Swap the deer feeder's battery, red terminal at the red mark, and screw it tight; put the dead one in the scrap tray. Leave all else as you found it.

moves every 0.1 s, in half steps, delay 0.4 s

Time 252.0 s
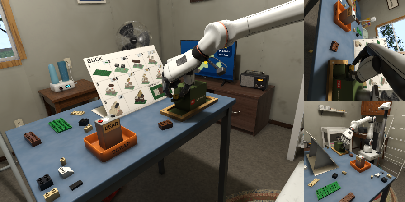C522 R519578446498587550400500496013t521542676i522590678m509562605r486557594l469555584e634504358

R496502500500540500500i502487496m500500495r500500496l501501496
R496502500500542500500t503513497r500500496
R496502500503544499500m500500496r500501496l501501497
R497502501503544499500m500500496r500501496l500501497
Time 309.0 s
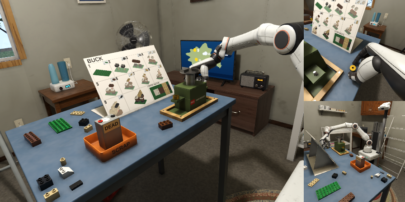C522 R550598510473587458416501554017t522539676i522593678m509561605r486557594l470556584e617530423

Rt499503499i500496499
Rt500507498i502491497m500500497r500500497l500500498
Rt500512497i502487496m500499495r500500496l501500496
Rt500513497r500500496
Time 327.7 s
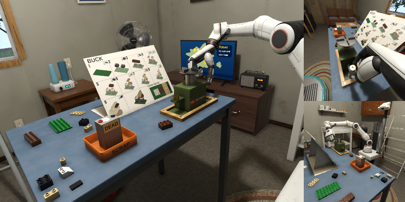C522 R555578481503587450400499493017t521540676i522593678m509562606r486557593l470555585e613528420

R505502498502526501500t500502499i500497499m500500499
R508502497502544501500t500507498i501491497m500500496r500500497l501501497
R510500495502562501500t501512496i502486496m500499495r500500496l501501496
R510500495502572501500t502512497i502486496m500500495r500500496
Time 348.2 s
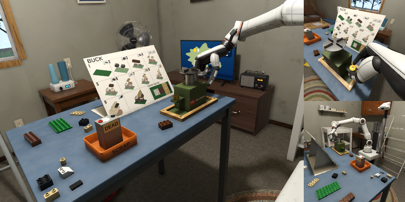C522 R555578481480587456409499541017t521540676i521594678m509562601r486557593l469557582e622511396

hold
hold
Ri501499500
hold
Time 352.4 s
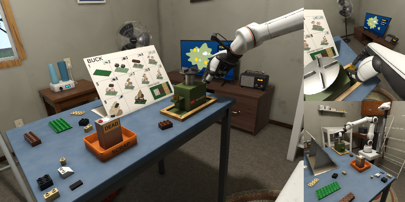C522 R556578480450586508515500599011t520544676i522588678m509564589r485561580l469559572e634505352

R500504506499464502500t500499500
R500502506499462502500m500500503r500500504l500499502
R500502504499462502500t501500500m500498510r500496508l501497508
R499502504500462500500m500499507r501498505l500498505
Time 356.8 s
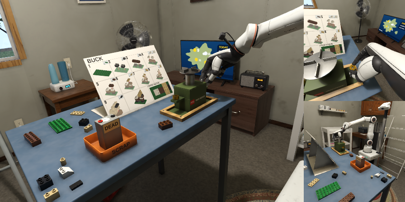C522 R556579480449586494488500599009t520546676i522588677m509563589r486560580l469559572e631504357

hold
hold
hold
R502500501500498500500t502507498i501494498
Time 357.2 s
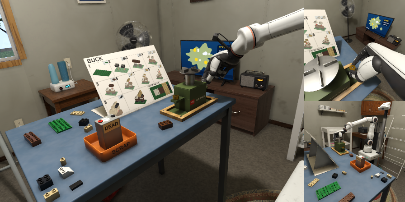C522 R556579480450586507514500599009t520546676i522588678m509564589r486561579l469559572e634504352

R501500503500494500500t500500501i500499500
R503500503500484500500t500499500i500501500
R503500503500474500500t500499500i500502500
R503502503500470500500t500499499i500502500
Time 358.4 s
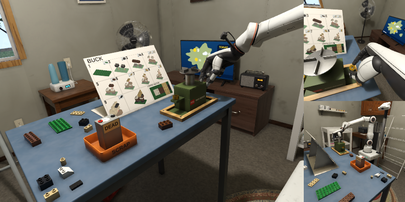C522 R556579481452587489477500597014t520542676i522591678m509564589r486561580l469559572e630504359

R495504509499424502500m500497507r500497506l501500503
R493504508497420501500r500498505l501500502
R492504505497422501500m500500503l500500502
R490504503498424499500m499501503r500500503l500500503
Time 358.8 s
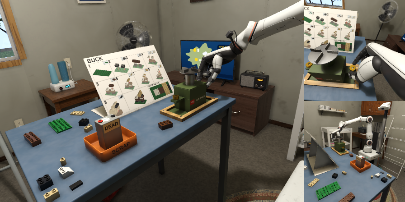C522 R556578481458587474446500584016t521540677i522592678m509563595r486559585l469556579e627504371

R491504501498424499500
R489504500496428500500m500501502r500501502l501500502
R490504498496440500500m500501502
R494504498496466499500
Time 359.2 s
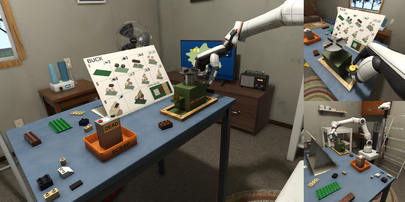C522 R555578481479587456409499541015t521540677i521593678m509560602r486556591l469556582e622511397

R499502497496490499500l500500501
Rm500501501
hold
hold
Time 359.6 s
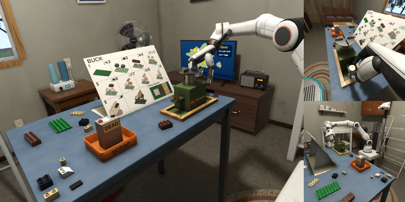C522 R554579482501587452400499495016t521540677i521593678m509561604r486557594l470556584e614526418

R501500496t501501500
Rt500505500i500495500
R501500496500502500500t500505500
R501502498500504500500t500505500i500495500
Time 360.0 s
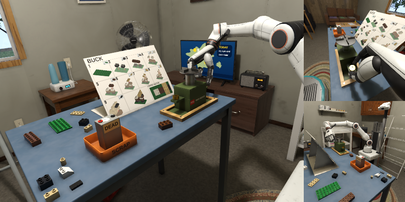C522 R554579482503587450400499493016t521540677i521593678m509562605r486557594l470556585e613528421

R501502498500506500500t500501500i500499500
R501502496500510500500t501507498i501494498m500500499r499501499l500500499
R505502498500526500500t502512496i502489496m500499495r500500496l501500496
R508502497500544500500t502516496i502486496r500500496
R510500495502562501500t502515496m500500495r500500496l501501496
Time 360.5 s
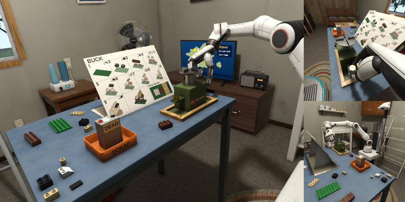C522 R554578482502587450400499494012t521543677i522590678m509562605r486557594l470556585e613528420

R511500494502572501500m500500495r500500496l501501496
R511500494502578501500r500500496
R512500492504582501500m500500496r500501496l500501497
R511500489504584500500m500500496r500501496l500501497
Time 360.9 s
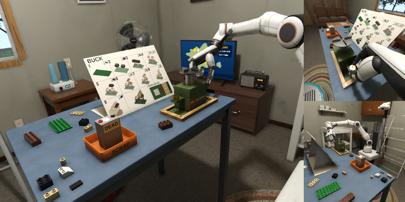C522 R555579482493586450401500513009t521545676i522588677m509561601r486557590l470556581e617522413

R509500488503580499500
R507500492503564499500t504514496m500500496r499501497l500501497
R505500493504548500500
R503500493503542499500m500501497r499502498l500501498
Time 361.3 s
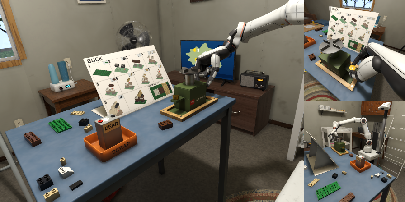C522 R555579481467586460423500564009t520545676i522587678m509562596r486557585l470557577e624508389

R503500493501540498500
R502500494501538498500m500502498r500502498
R502500494501538498500
R502500494501534498500
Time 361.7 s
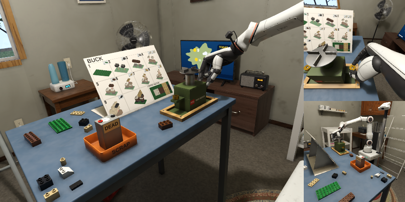C522 R556579481454586478458501591009t520545676i522588678m510562592r486558582l470558574e628504367

R502500494501532498500
R502502494500532500500
R501500496500530500500
R501500498500520500500
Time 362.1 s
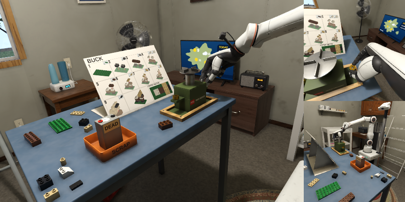C522 R556579480449586494490501600010t520545676i522588678m510564589r486560580l469559572e631504357

hold
hold
hold
R502500501500498500500t503508498i501492498
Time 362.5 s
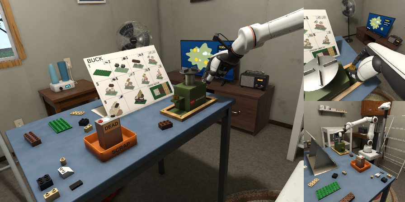C522 R556579480450586507513500599010t521545676i522588678m510564589r486560580l469559572e634504352

R502500501500494500500t500501500i500499500
R501500503500484500500t500499500i500501500
R503502503500474500500t500499500i500501500
R502502505500470500500t500499500i500502500
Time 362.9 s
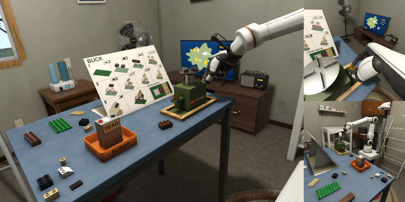C522 R556579480450586509517500599010t520545676i522588678m510564589r486560580l469559572e634505352

R500502504500468500500t500498500i500502500
R500504504500466500500i500502500
R500502504500464500500
R500502504499462502500i500501500m500500503r500497504l501497503
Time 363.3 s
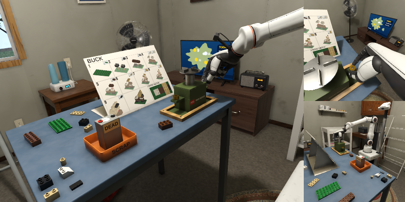C522 R556579480450586503505500600013t520542677i522589678m510564589r486560580l469559572e633504353

R499502504499462502500t501499500m499498510r500497509l501497508
R499504504499462502500i499501500m499499507r500500507l500499506
R498502506499456502500m499499509r500500504l500499503
R495502507500438500500m500500508r500500503l500500502
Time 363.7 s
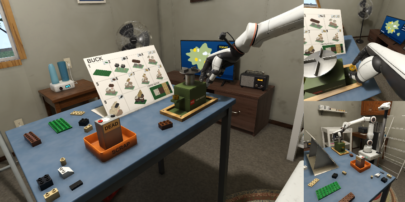C522 R556579481452587491480500598016t520541677i522592678m510564589r486560580l469559572e630504359

R495504507500424500500m500500507l501500502
R493506508497420501500r500500503l501500502
R492504505497420501500m500500502r500500503l500500502
R490504503498422499500r500500503l500500503
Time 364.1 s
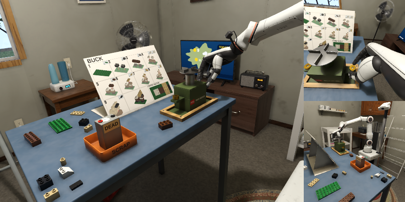C522 R556578481456587476452499587017t521540677i521593678m509562598r486558588l469556579e627504371

R491504501498426499500
R492504499496428499500
R492504499496440499500
R494504498496468499500
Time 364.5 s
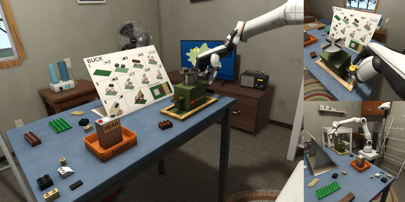C522 R555578481473587459415499553017t521540677i521594678m509562604r486558591l470556582e622512397

R499502497496488499500i501500500m499500500
R501502496496498499500
hold
hold
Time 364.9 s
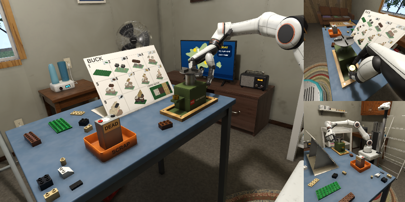C522 R554578482500588452400499498017t521540677i521593678m509562605r486558593l469556584e614526418

Rt500501500i499498500
R501502496500502500500t500505500i500495500
Ri500494500
R501500496500504500500t500504500i501494500
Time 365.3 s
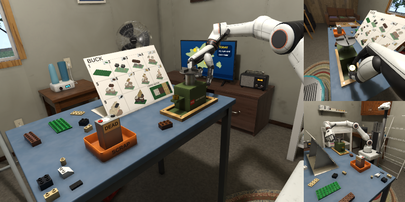C522 R554579482503587451400499493017t521540677i522593678m508562605r486558593l469556584e613528421

R501500498500506500500t500502499i500496499
R503502499500510500500t501508498i501492497m500500498r500500498l501500498
R505502498500526500500t502514496i502487495m500500495r500500496l501501496
R508500497500544500500t502515496i501485495m501500495r500500496
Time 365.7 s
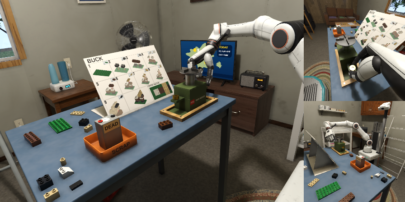C522 R554579482503587450400499494012t521543677i522589679m508562605r486558593l469556584e613528420

R512498496502560501500t502515496i501486496m501500495r500500496l501501496
R513498494502574501500m500500496r500500496l501501497
R513500494504580501500m500500496r500500496l500501497
R512500492504580501500m500500496r499501496l500500497
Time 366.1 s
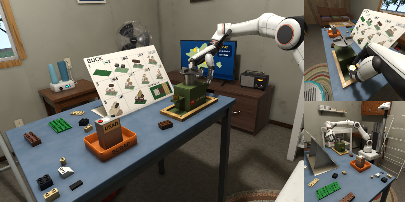C522 R555579482496586450400500508010t521544676i523588678m508562602r486558590l470557581e615525417

R511500489502582501500m500500496r499501496l500501497
R511500489503580499500m500500496r500501496l500501497
R508500490504564500500m500500496r500501497l500501497
R505500491504548500500
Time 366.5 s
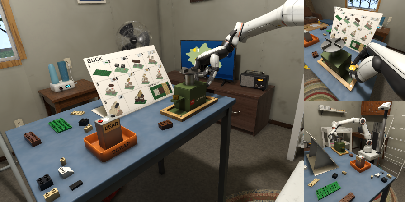C522 R555579481471586458418500558010t520544676i522588678m509562596r486558586l470558577e622511396

R505500493501542498500t504513497m500501497r499502498
R502500494501540498500
R502500494501538498500
R503500493501538498500
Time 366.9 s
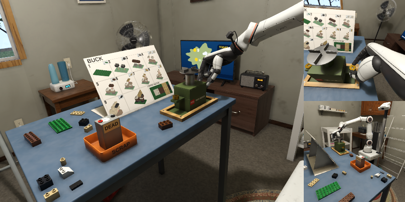C522 R556579481453586478458500591009t520545676i522588678m509562591r486559581l469559573e627504371

R500500494501536498500
R500500494503532499500
R500500494501530498500
R500500496501530498500
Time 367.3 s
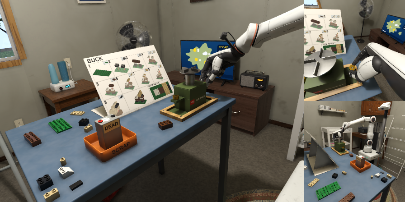C522 R556579481450586491483501598010t521544676i522587678m509563589r485560580l469559572e630504359

R501500498500520500500
hold
R500500500t503512496i502488496m500501500r500501499
R500500500501500498500t502508498i501492498
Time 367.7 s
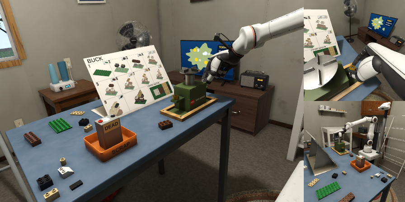C522 R556579480450586505511500599010t521545676i522587678m509563589r485560580l469559572e633504353

Rt502506499i501495499
Rm500500501
Rr500500501
Ri500494498
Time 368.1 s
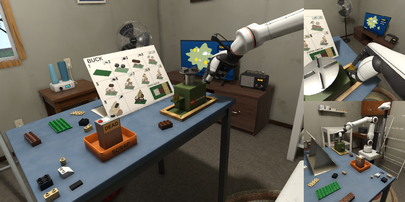C522 R556579480450586508517500599010t521544676i522587678m509564589r485560580l469559572e634505352

Rt501504499i500496499
R500500500500496500500t500501500i500499500r500500499
R500502500500490500500t500499500i500501500
R501502503500482500500t500498500i500501500
R501502503500474500500t500498500i500502500
R501502503500470500500t500497500i500502500m500500499
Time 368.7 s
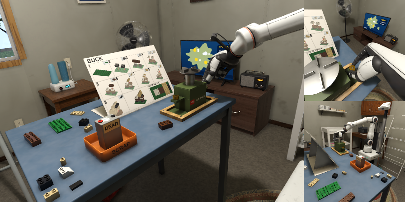C522 R556579480450586509517500599011t520544677i522588678m510564589r486561580l469559572e634505352

R502504505500468500500i500503500
R502504507500464500500
R500502504499462502500t501500500m500500503r500499502l501498503
R499502504499462502500m499498510r500499505l501497508
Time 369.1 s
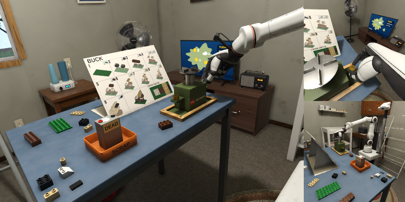C522 R556579480450587504507500600014t520542677i522590679m510564589r486560580l469559572e633504353

R499502504500462500500m499499507r500499505l500499506
R500502504500462500500m500497507r500498509l500499503
R500502506499450502500m500498506l500500502
R495504507499432502500i499499499r500499506l501500502
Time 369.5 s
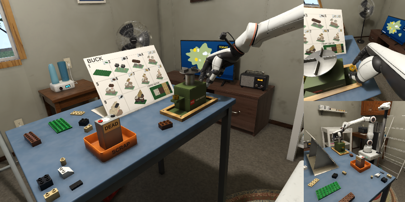C522 R556579481451587489478500598018t520539677i522593679m510564589r486560580l469558573e629504360

R493504508500420500500m500500503l501500502
R493504506498420499500m500501503r500500502l500500502
R492504505497420501500l500500502
R490506503497420501500l500500502
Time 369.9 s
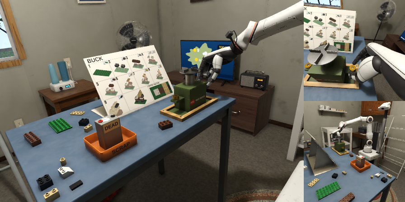C522 R556578481457587475449499586016t521540677i522594679m509560600r486557590l469556580e627505372

R491504501496424499500m500501502
R492504499496430499500l501499501
R493504497496450499500l501499501
R497504497496478499500
